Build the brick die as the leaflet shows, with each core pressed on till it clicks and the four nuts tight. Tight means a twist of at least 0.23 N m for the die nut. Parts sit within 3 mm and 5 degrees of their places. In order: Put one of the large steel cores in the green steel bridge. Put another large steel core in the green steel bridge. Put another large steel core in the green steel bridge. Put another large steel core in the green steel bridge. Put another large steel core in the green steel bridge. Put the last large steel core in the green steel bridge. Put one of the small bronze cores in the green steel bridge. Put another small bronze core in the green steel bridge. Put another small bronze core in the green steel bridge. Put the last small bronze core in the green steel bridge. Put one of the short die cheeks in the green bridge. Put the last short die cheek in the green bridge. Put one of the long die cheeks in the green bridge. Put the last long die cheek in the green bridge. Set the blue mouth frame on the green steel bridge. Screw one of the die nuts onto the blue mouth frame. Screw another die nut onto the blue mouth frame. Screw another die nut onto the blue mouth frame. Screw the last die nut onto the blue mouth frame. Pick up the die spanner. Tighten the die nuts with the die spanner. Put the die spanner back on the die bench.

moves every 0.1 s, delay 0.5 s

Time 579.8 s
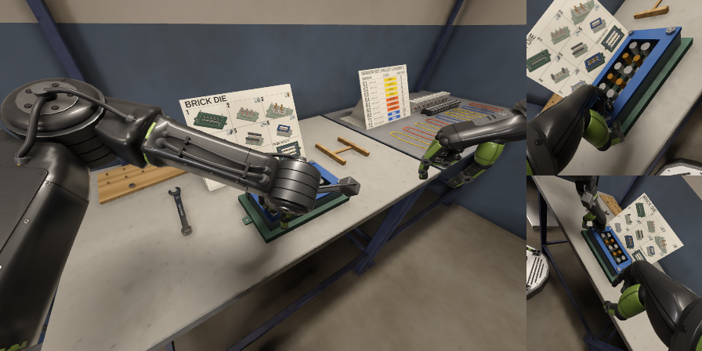C539 R589559326500600500413500550019t515523624i515571626m507543574r490540566l479540560e631549257 L510592329499600500515500401011t518472606i517434607m506457574r490460566l478460559e440524308

L501499482500492500500t498498499
L514499487500492500500
L521499497500492500500
L522500503500492500500t501500500
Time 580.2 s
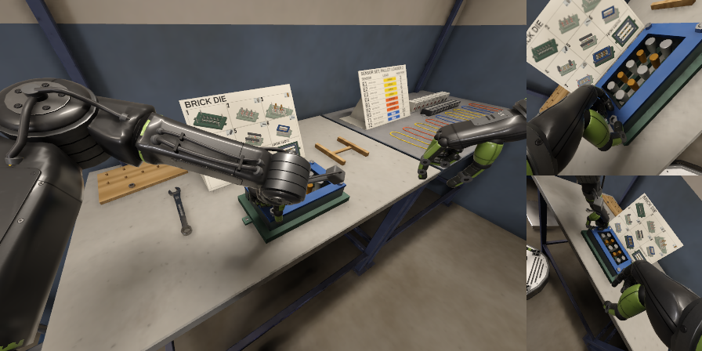C538 R589559326500600500413500550019t515523624i515571626m507543574r490540566l479540560e630549257 L503592330499600499527499404014t520474608i518434608m506457574r490460566l478460559e434523307

L519500506500493500500
L507499512500493500500i501506498
L492499517500492500500
L482500509500492500500i500501499
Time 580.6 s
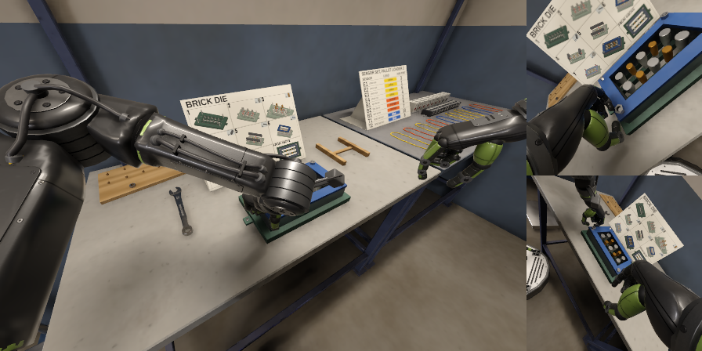C539 R590559326500600500413501550019t515523624i515571626m507543574r490540566l479540560e631549257 L505592326499600500539500408012t517471606i517433608m506457574r490460566l478460559e443523308

L479499497500492500500e490496498
L479499490500492500500i500499500e490494497
L480499487500492500500t497498499
L491499485501491500500t495497498
